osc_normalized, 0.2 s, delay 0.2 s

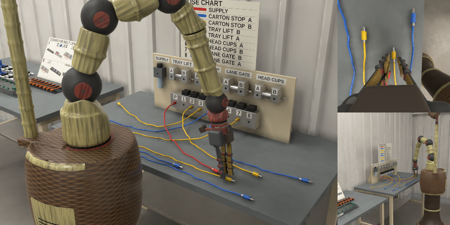R 308 -415 34, -6 -17 -98, -96 27 1, 25. Base. Camera -929 -726 805, 85 37 -38, 39 -92 -2

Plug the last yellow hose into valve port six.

[-0.006, 0.004, -0.003, 0.000, 0.000, 0.000, 0.63, 0.000, 0.000, 0.000]
